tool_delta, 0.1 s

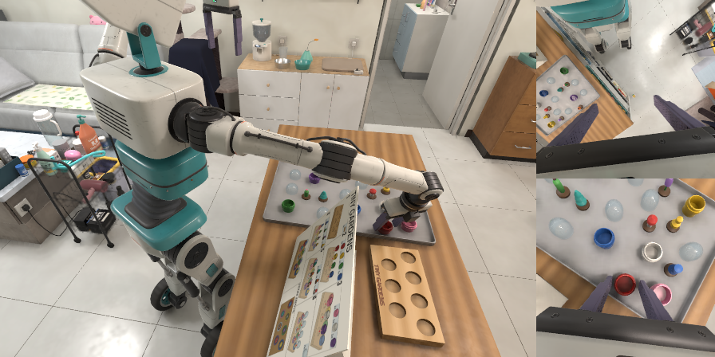R 391 748 675, -8 94 33, 97 0 24, 61. L -159 313 1140, 0 100 0, -77 0 64, 128. Base. Camera 781, 0 63 78, 100 0 0

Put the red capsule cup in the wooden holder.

R500500500500500500475 B500500500
